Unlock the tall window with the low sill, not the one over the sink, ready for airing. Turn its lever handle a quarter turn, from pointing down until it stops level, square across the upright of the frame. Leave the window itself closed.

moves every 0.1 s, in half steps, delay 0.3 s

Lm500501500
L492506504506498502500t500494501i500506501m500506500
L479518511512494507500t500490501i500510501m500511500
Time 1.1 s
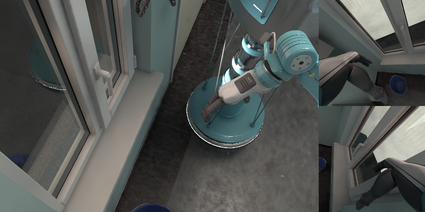C562 R507692444500600500408500462096t515488623i521606624m504606625e555699492 L550677344500600500592500538096t515512623i521394624m504394625e629674347

L465530518520488511500t500487503i500509502m500506500
L453540524526486513500t500497500i500502500m500501500
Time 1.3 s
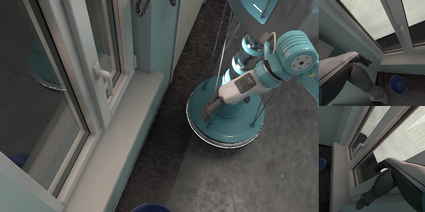C562 R507692444500600500408500462096t515488623i521606624m504606625e555699491 L550677344500600501592500538096t515512623i521394624m504394625e629674347

L445548528527484514500t500499500i500501500m500501500
L444552529526484515500t500485501i500510501m500507500
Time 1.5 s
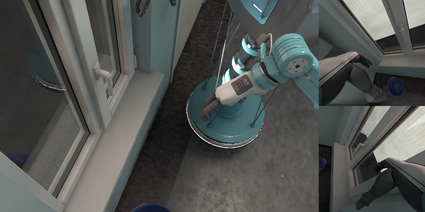C562 R507692444500600500408500462096t515488623i521606624m504606625e555699492 L547680346497600506591500541088t515505624i521402626m504401625e628676348

L445552531526482515500t500500499i500501500m500503500
L445552531528482517500t500490500i500506500m500504500
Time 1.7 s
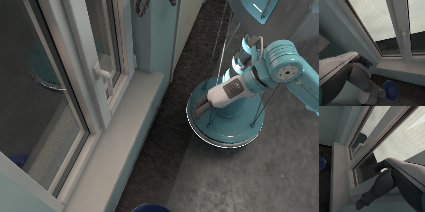C562 R507692444500600500408500462096t515488623i521606624m504606625e555699492 L540685350490598518588500548085t515502625i521403626m504401625e624682352

L444552532526482518500t500508499i500496499m500498500
L446556533525482517500i500497499m500499500
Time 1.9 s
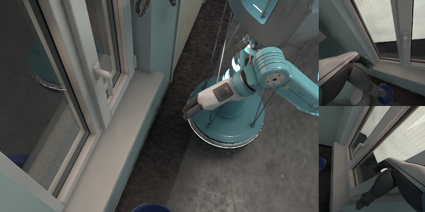C562 R507692444500600500408500462096t515488623i521606624m504606625e555699492 L535690353485596525586500551074t515496626i521408626m504405625e623685354

L446556533525482517500
L446554533525482517500
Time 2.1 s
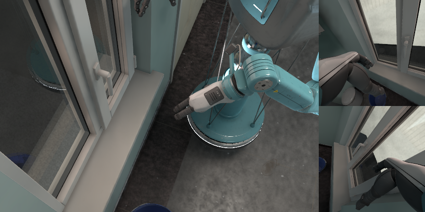C562 R507692444500600500408500462096t515488623i521606624m504606625e555699492 L528696357475590535581499559072t515495625i521409626m504406625e621692361

L448554533525480517500
L447554535525480517500
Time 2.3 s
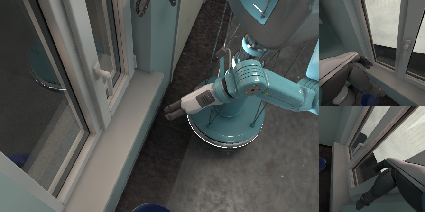C562 R507692444500600500408500462096t515488623i521606624m504606625e555699492 L521702361468585541577498564081t515501625i521405625m504405625e619697367

L446554536525480517500
L445552538524480519500
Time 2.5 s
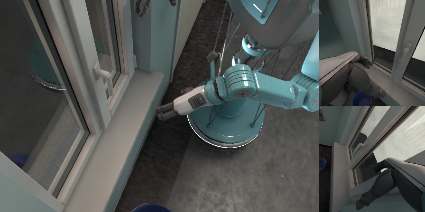C562 R507692444500600500408500462096t515488623i521606624m504606625e555699492 L517706364462580545574497567082t515502625i521405625m504405625e618699370

L445550538524480519500
L443546539524480519500e479516552
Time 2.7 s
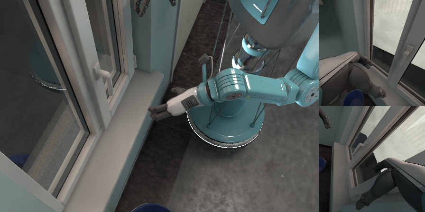C562 R507692444500600500408500462096t515488623i521606624m504606625e555699492 L509713369452571550568494573082t515502625i521405625m504405625e615705380

L442544541524480519500e481508536
L438542543524480521500e477502533
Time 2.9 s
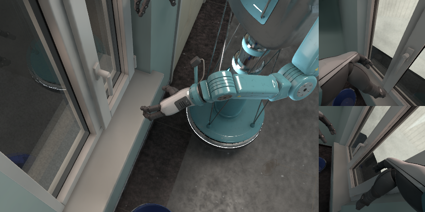C562 R507692444500600500408500462096t515488623i521606624m504606625e555699492 L504717372445565552564492577082t515502625i521405625m504405625e614706383

L437534544524480521500e470500535
L438528546522480520500e463498540
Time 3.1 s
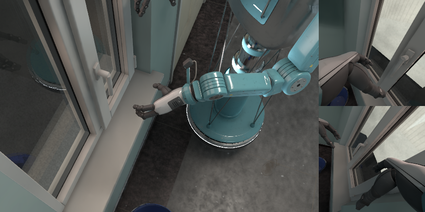C562 R507692444500600500408500462096t515488623i521606624m504606625e555699491 L496723378435555553557489581082t515502625i521405625m504405625e611708391

L442522544522480520500e456496552
L445516541522480520500e453490562
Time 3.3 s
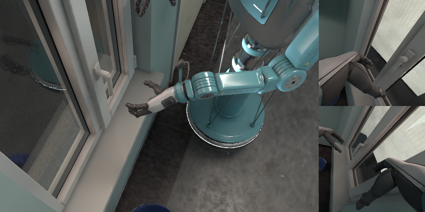C562 R507692444500600500408500462096t515488623i521606624m504606625e555699491 L491726381429547553554486583082t515502625i521405625m504405625e610708393

L450512537519482518500e451486556
L454508532513486513500e455482544
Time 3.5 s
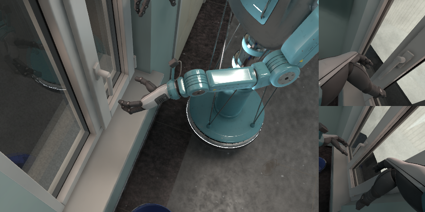C562 R507692444500600500408500462096t515488623i521606624m504606625e555699491 L484728386423537551549483586082t515502625i521405625m504405625e606708397

L462504529507492508500e459482529
L469500524e466482517
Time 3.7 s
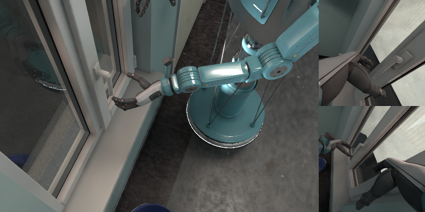C562 R507692444500600500408500462096t515488623i521606624m504606625e555699492 L477730391416525548543479588082t515502625i521405625m504405625e598706405

L478500515
L484500510
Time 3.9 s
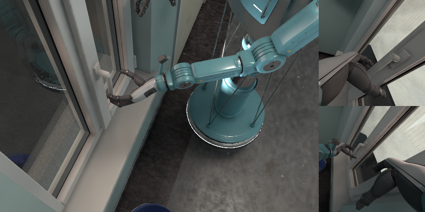C562 R507692444500600500408500462096t515488623i521606624m504606625e555699492 L473730393414521546541477588082t515502625i521405625m504405625e596705407

L489500507
hold
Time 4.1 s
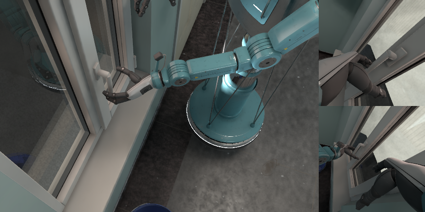C562 R507692444500600500408500462096t515488623i521606624m504606625e555699491 L470730396413520545541477588082t515502625i521405625m504405625e592703409

hold
hold
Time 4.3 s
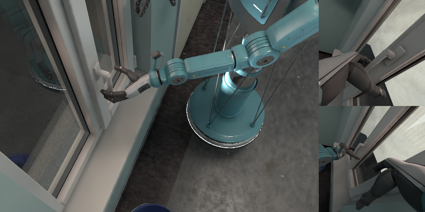C562 R507692444500600500408500462096t515488623i521606624m504606625e555699491 L469730397413521545541477588082t515502625i521405625m504405625e590702410

hold
hold
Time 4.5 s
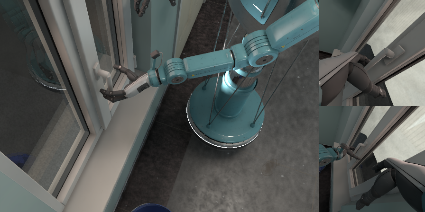C562 R506692444500600500408500462096t515488623i521606624m504606625e555699491 L468730397413521545541477588082t515502625i521405625m504405625e589701411

L500500497
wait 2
L502500501502500501500
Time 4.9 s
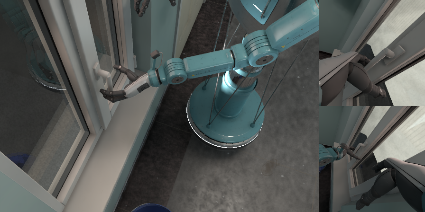C562 R507692444500600500408500462096t515488623i521606624m504606625e555699491 L468730397413521545541477589082t515502625i521405625m504405625e589701411

L505500509503500500500
L511498519507500498500e515510510
